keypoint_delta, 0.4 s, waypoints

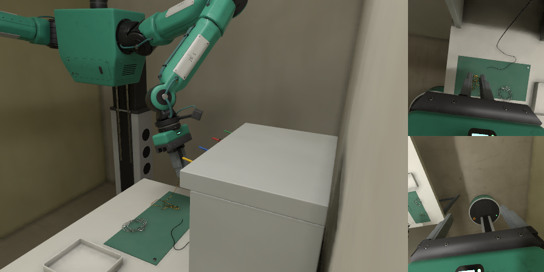R -622 48 828, 0 100 0, -90 0 44, 110. L -47 344 736, 31 94 -16, -47 1 -88, 17. Camera 464, 1 31 95, 100 -3 0

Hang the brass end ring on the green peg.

R500500501500500499500500499 L513415510586439466579439458
